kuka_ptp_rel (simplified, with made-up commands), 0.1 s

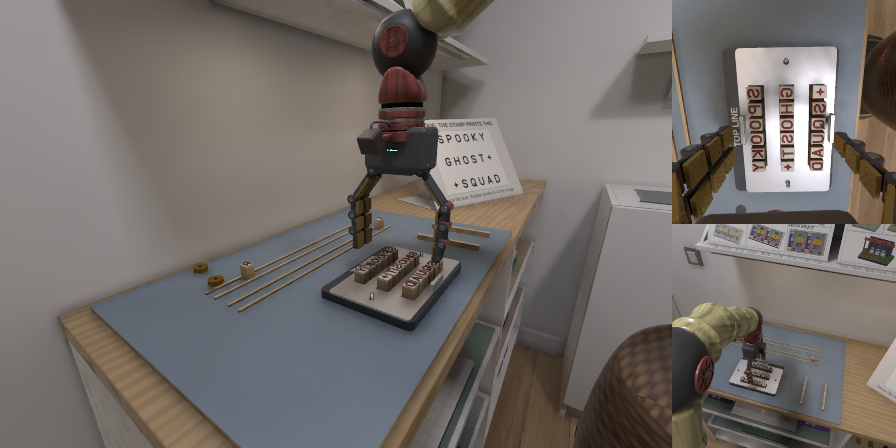R joints -31 -9 31 106 0 52 97, 411 228 75, 0 0 -100, -91 -41 0, 112. Torso joints 91. Camera 68 533 261, 83 -47 -31, -50 -86 -3

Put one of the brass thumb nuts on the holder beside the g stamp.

PTP_REL {A1 -0.85, A2 2.29, A3 -0.41, A4 -2.42, A5 0.24, A6 0.58, A7 -5.25}
GRIP(72.4)
